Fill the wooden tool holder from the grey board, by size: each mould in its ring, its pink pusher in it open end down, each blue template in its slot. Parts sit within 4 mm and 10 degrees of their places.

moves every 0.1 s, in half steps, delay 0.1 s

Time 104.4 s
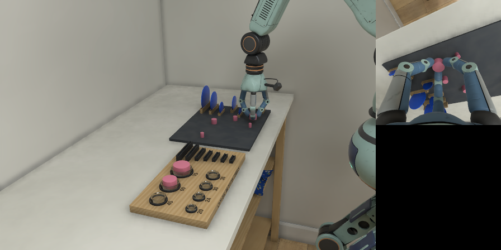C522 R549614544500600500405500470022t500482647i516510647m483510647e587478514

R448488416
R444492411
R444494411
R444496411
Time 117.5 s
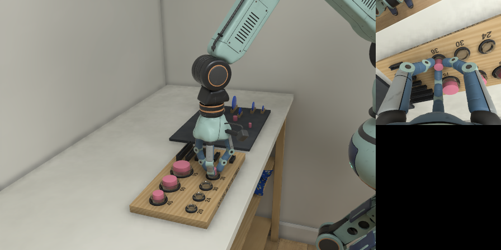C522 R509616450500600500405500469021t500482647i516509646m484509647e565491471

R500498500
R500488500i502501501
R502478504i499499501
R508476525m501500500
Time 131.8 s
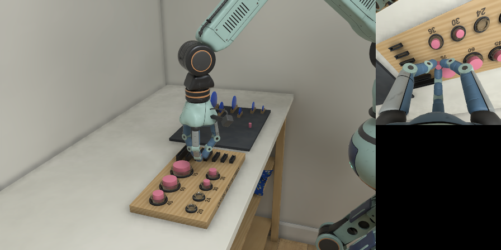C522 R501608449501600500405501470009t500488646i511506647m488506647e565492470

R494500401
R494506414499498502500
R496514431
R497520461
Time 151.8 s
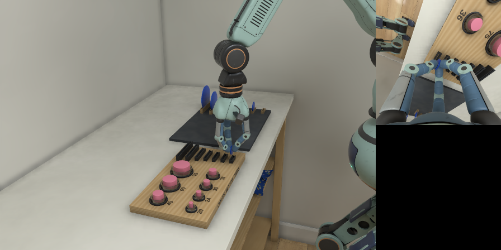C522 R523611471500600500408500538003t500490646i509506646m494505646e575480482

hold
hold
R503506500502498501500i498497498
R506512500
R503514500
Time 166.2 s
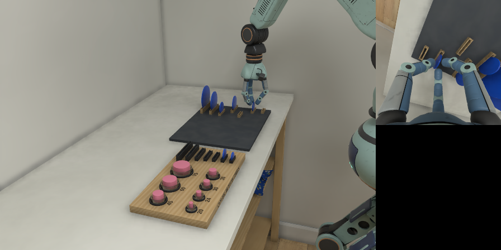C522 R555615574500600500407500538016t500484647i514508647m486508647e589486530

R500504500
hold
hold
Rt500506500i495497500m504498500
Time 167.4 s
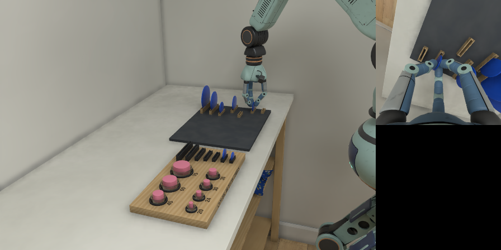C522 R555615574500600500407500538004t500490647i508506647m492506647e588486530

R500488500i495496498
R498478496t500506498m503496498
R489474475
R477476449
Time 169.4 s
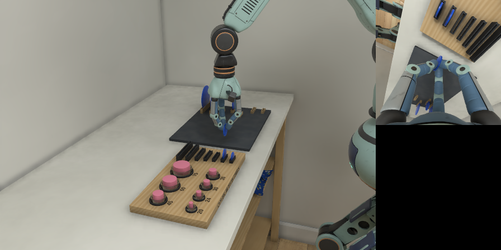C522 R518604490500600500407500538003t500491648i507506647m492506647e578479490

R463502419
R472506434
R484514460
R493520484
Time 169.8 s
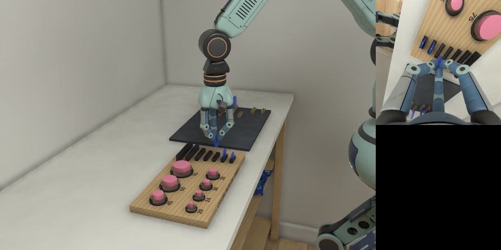C522 R512606476501600500407500538003t500491648i507506647m492506647e573482484

R497514497
hold
R500500500
hold
hold
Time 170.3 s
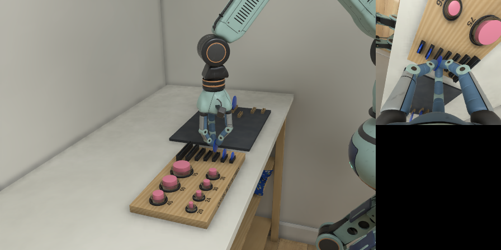C522 R512608475500600500407500538003t500491648i507506647m492506647e572483484

R500506500498500499500
R500512497498500496500
R498516499
R500516500
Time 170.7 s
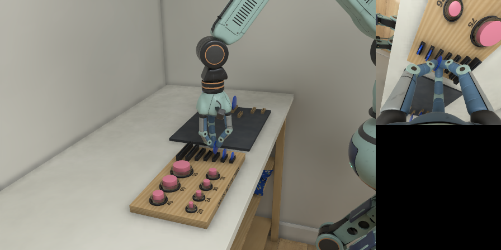C522 R512610475502600499407502538003t500491648i507506647m492506647e570485484

R502514501
R500512500
R500508500m502495498
R500506500t500505498i498496498m501496498
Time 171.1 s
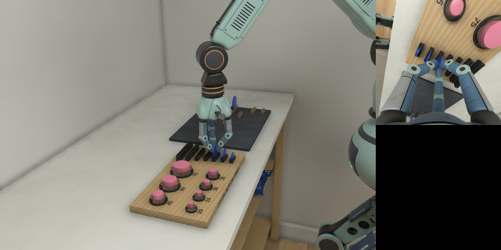C522 R512612475502600499407502538003t500491648i507506647m492506647e569486484

Rt500502499i499499499m500499499
Rt500499500i501501500m499501500
Rt500497500i503502500m497502500
Rt500495500i505502500m495502500
Rt500494499i506502500m495502500
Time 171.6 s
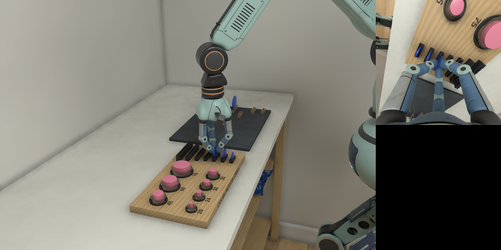C522 R512613475502600499407502538007t500488648i509507647m491507647e569486484

Rt500497499i503500500m497500500
hold
Rt500499500i501500500m499500500
Rt500499500
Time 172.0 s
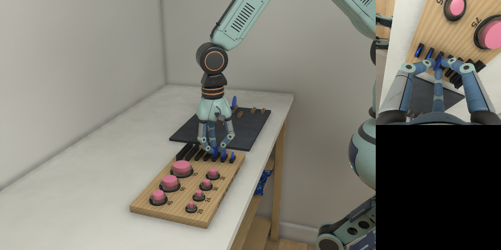C522 R512613475502600499407502538015t500484647i513508647m487508647e569486484

R497496500
R497482500
R500468506i501500500m499500500
R504466532
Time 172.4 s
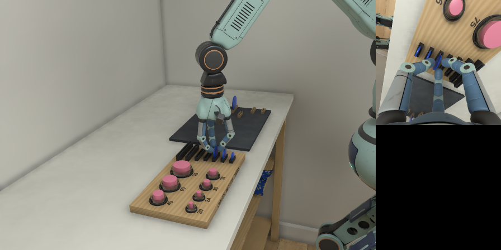C522 R512610475502600499407502538016t500484647i514508647m486508647e571484484

R508474562
R512484586
R513490600
R513494605
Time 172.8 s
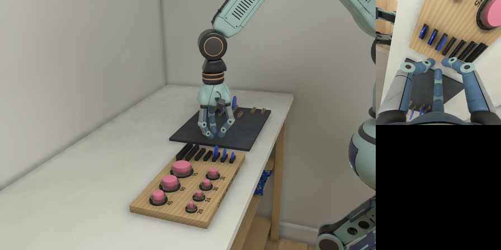C522 R514605490502600499407502538017t500484647i514508647m485508647e574481492

R513496603
R513498603502500501500
R514498604
R515498607
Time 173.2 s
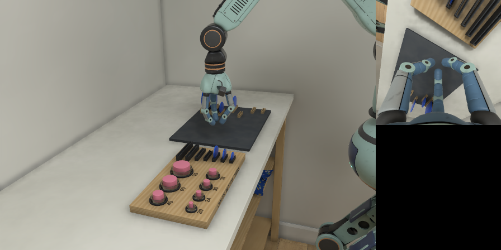C522 R516604513501600499407502538017t500484647i514508647m485508647e577481501

R514498604
R514498601
R514498604502500501500
R515498607
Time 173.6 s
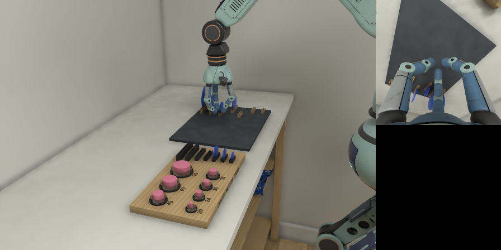C522 R519604536501600499407501538017t500484647i514508647m485508647e578484511

R514498604
R513500603
R513502603
R512506588
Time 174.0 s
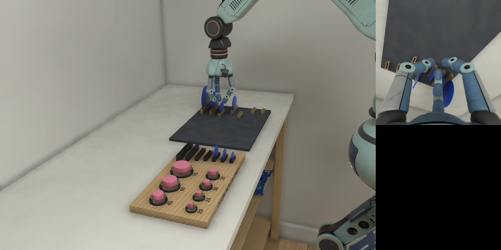C522 R522604559501600499407501538017t500484647i514508647m485508647e578489522

R510510572
R505516541502500501500
R501520517
R499514504
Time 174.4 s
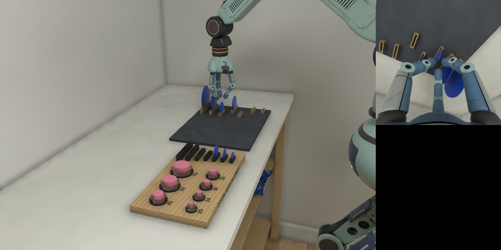C522 R524607572500600499407501538017t500484647i514508647m485508647e577494527

hold
hold
hold
R502510501
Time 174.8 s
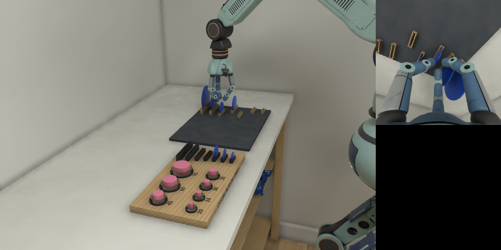C522 R524608572500600499407500538017t500484647i514508647m485508647e577494528

R502520501502500501500
R500524503
R500522500
R500516500
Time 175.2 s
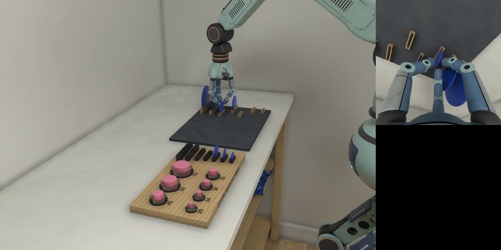C522 R524612573500600500407500538017t500484647i514508647m485508647e576496529

R500510500
hold
hold
Rt500506500i495497500m505497500
hold
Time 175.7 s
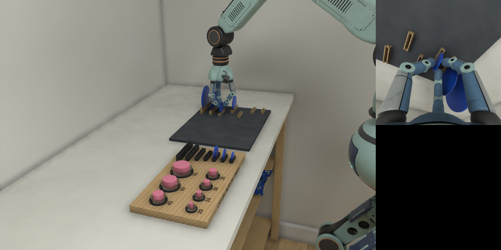C522 R524614573500600500407500538017t500484647i514508647m485508647e576497529

Rt500506500i494497500m505497500
Rt500506499i494497499m506497499
Rt500501499i494496499m502499499
Rt500505498i494496497m506497497
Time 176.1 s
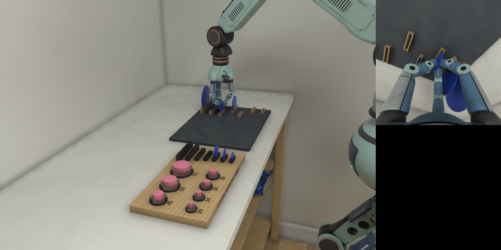C522 R524614573500600500407500538005t500490647i508506648m491506647e576497529

Rt500513493i485490490m515490490
Rt500522487i478486481m523485482
R500498500t500524485i476484478m524484480
R500488500i476484479
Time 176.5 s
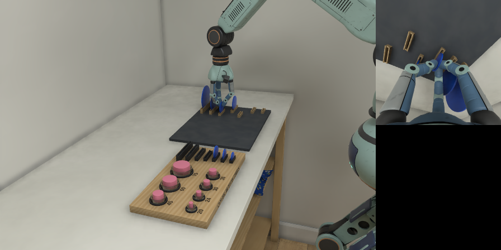C522 R524614573500600500407500538000t500491646i505504646m494504645e576496529

R498478496i477484480
R494474474t500522486
R488476446
R485482419
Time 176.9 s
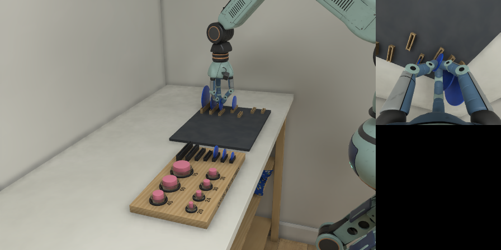C522 R523609569499600500407499538000t500491646i505504646m494504645e577492525

R482486404
R481490398m522484481
R481492398
R483492396
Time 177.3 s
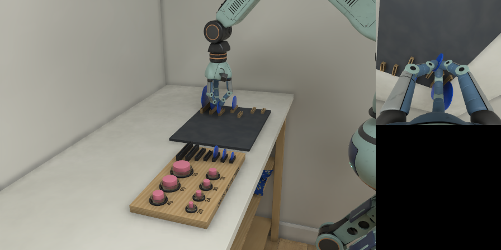C522 R519606548499600500407499538000t500491646i505504646m494504645e576486514

R481494398
R480494397i478483481m521483482
R480492397
R481492398
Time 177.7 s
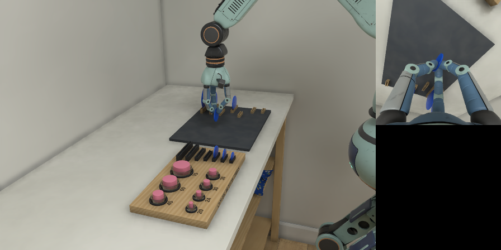C522 R515605525500600500407500538000t500491646i505504646m494504645e576483503

R481494395
R481494398
R480494399
R480494397
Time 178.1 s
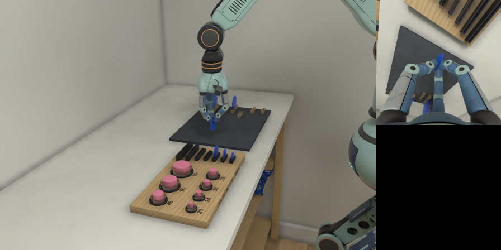C522 R511603502500600500407500538000t500491646i505504646m494504645e575482494

R482496401
R484502411t500523485i479482481m520482482
R485506427
R491514455
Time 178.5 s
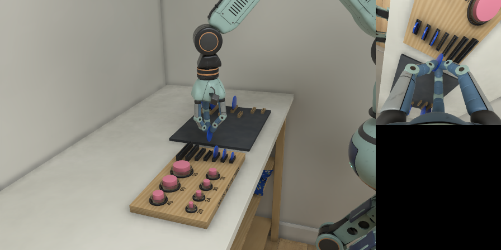C522 R508603481500600500407500538000t500491646i505504646m494504645e572483485

R499520483
R498514496
R500506500
hold
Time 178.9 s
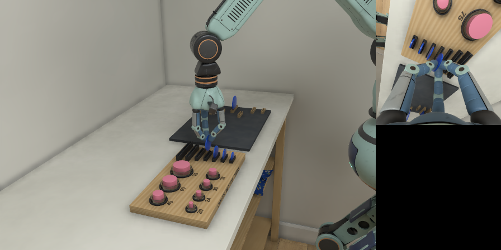C522 R507606477500600500407500538000t500491646i505504646m494504645e570485485

hold
hold
R499506502
R497512500500500497500t500524484i480482481m519482483
R498514499
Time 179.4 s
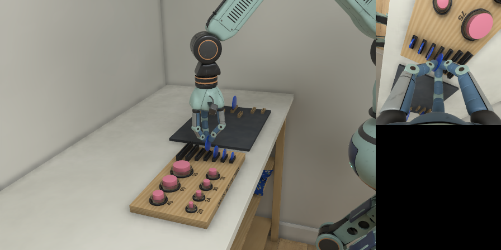C522 R507607477500600500407500538000t500491646i505504646m494504645e569485485

R500514500
R500514500
R500512500
R500508500
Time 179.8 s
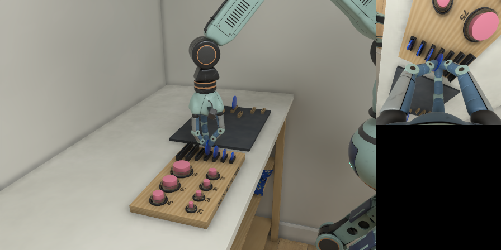C522 R507610477501600500407501538000t500491646i505504646m494504645e568487484

R500506500t500519489i484487488m515488489
Rt500507497i495495497m505495497
Rt500499500i501500500m499500500
Rt500497500i503501500m497501500
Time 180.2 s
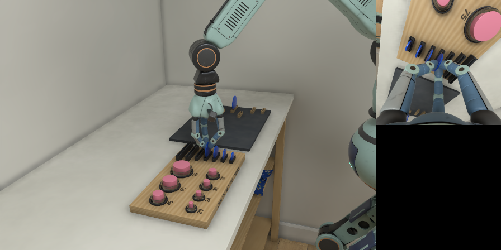C522 R507611477501600500407501538001t500490647i506504647m494504646e568487484

Rt500496499i504502499m496502499
hold
Rm498501500
Ri503501501m498501501
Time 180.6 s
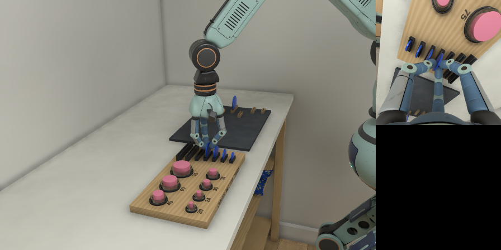C522 R507611477501600500407501538009t500486646i509506646m490506645e568487484

Rt500498500i504502501m497501501
R499498502m497501501
R499496502m497501501
R497482500
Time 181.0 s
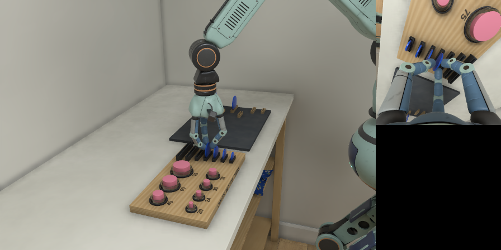C522 R506611477501600500407501538014t500484646i513508647m487507646e568487485

R500468506t500499500i502500500m498501500
R510468529
R519476558
R524484580
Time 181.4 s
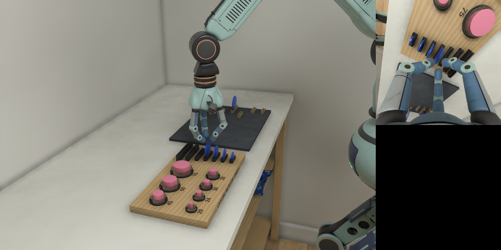C522 R507605482501600500407501538017t500483646i515508647m486508646e572483488

R528490594
R531494600
R531496600
R531496600
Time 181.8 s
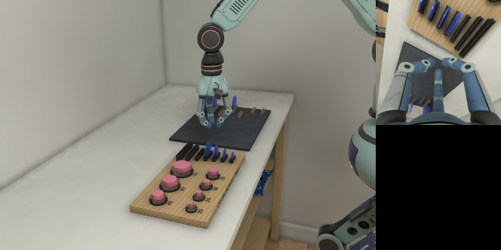C522 R514603502500600499407501538018t500483646i515508647m485508646e577480496

R530496598
R529496595
R531498597
R531498600
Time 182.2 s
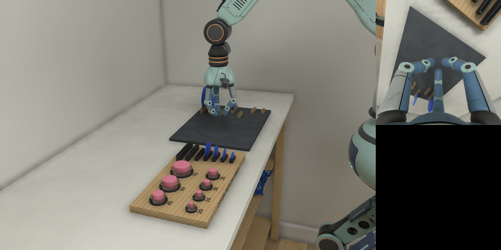C522 R520602524501600499407501538018t500483646i515508647m485508646e580480505

R528496597
R530496598
R530498598
R531498597
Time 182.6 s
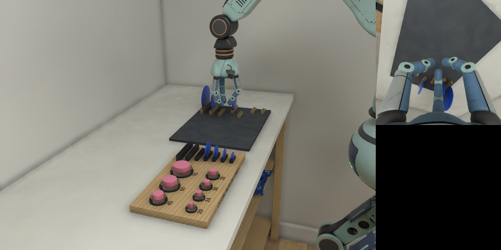C522 R527601546500600499407501538018t500483646i515508647m485508646e582481514

R530498598502500501500
R530498598
R529500595
R525504582
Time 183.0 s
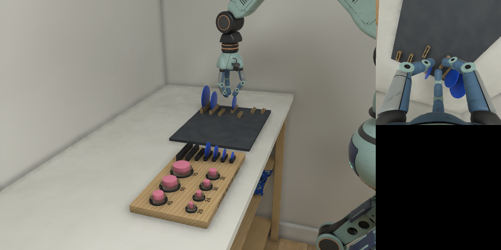C522 R533601568500600499407500538018t500483646i515508647m485508646e584485524

R523510569
R512516542
R504520517
R500514503
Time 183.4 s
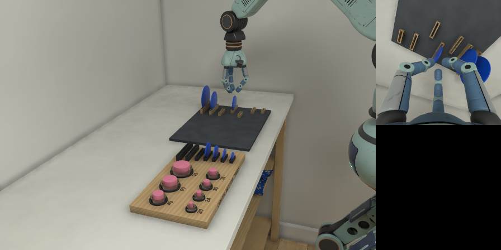C522 R537603580500600499407500538018t500483646i515508647m485508646e584489530

R500504500
hold
R500500500
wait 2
R501510498
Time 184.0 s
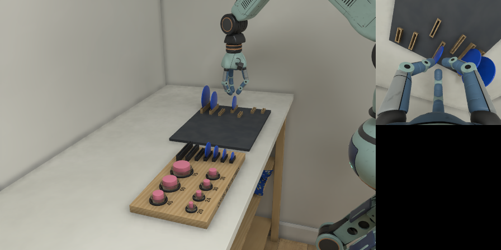C522 R537605580500600500407500538018t500483646i515508647m485508646e584489530

R500518497
R498522499500502500500
R500522500
R500518500500500500500
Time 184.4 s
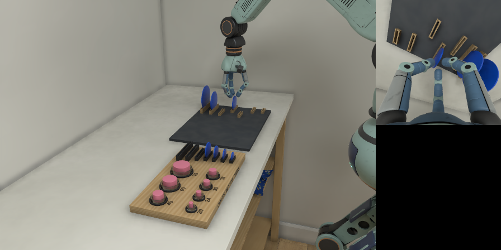C522 R537608580500600500408500538018t500483646i515508647m485508646e583491531

R500510500
hold
hold
Rt500504500i496498500m504498500
hold
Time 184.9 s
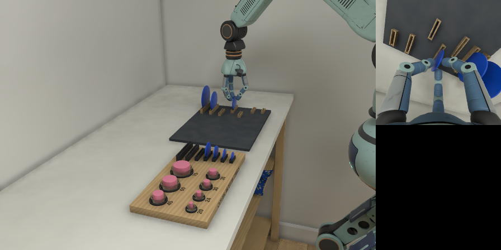C522 R537610580500600500408500538018t500483646i515508647m485508646e582492531

Rt500504500i495498500
Rt500504500i495498500m504498500
Rt500504500i495497500m504498500
Rt500504500i495497500m504498500
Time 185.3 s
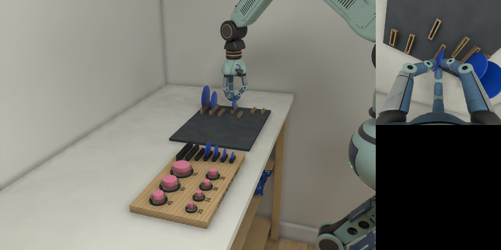C522 R537610580500600500408500538007t500488647i510506647m490506647e582492531

Rt500499500i499499500m504497500
Rm505497500
Rt500502499i498498498m503497499
Rt500511495i487492492m510494493
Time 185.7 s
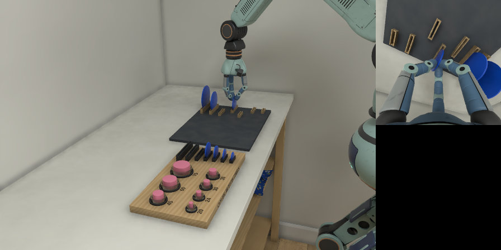C522 R537610580500600500408500538004t500487647i508505647m493505648e582492531

Rt500519490i478487484m519489485
Rt500524486i472484478m525485478
R500498500i473484478
R500488500t500521487
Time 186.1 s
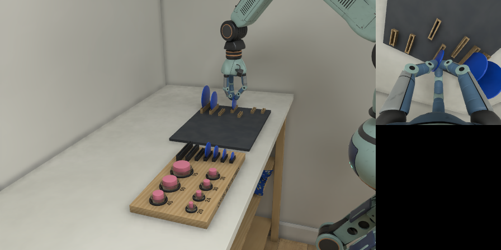C522 R537610580500600500408500538000t500491646i505504646m495504646e582492531

R498476496
R491472474
R481474448
R472480424
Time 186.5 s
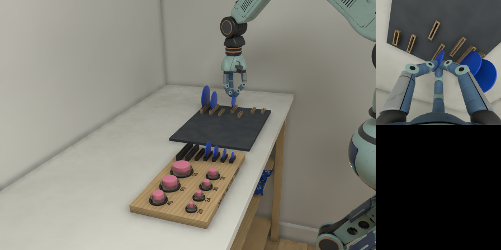C522 R536606576500600500408500538000t500491646i505504646m495504646e583488527

R467486409
R465492405
R465494402
R465494402
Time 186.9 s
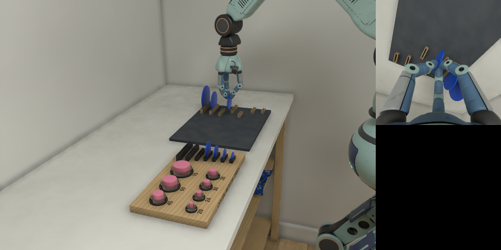C522 R528603557500600500408500538000t500491646i505504646m495504646e582483516

R463494404
R465494405
R463494404
R465494402
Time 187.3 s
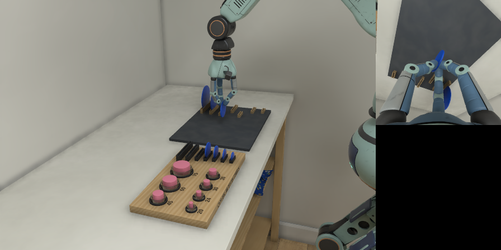C522 R521601535500600500408500538000t500491646i505504646m495504646e579481507

R465494405
R463494404
R465496402
R465496402
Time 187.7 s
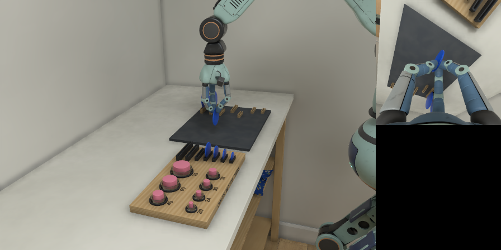C522 R513600513500600500408500538000t500491646i505504646m495504646e577481498

R465494405
R465496405
R467498406
R469502419
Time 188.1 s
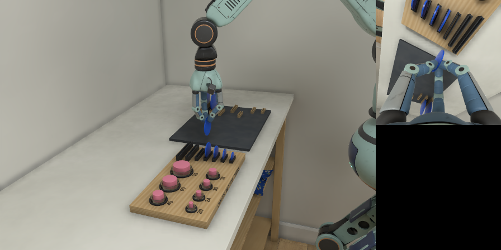C522 R506599492500600500408500538000t500491646i505504646m495504646e573483490

R474508431
R485514459
R494520482
R497514497
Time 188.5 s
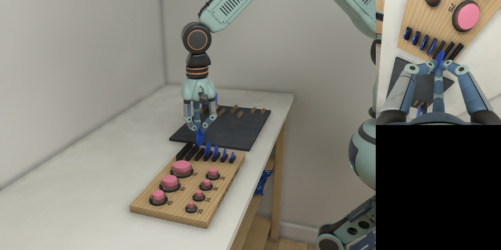C522 R501601479500600500408500538000t500491646i505504646m495504646e569486485

hold
hold
hold
R500506500500498500500
